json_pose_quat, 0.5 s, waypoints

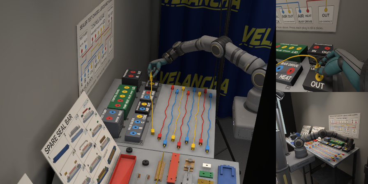R 611 -224 80, 12 69 -71, 99 -17 0, 2, tips 13 29 104, 14 51 105, 5 38 52. Base. Camera 341 1757 969, 15 -88 -44, -98 -19 3
{"arm": {"position": [0.611, -0.224, 0.080], "rotation": [0.246, -0.706, -0.597, -0.290], "gripper": 0.002, "thumb": [0.013, 0.029, 0.104], "index": [0.014, 0.051, 0.105], "middle": [0.005, 0.038, 0.052]}, "base": [0.000, 0.000, 0.000]}

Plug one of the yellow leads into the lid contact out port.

{"arm": {"position": [0.606, -0.228, 0.076], "rotation": [0.258, -0.699, -0.590, -0.311], "gripper": 0.000, "thumb": [0.017, 0.051, 0.095], "index": [0.017, 0.029, 0.096]}}
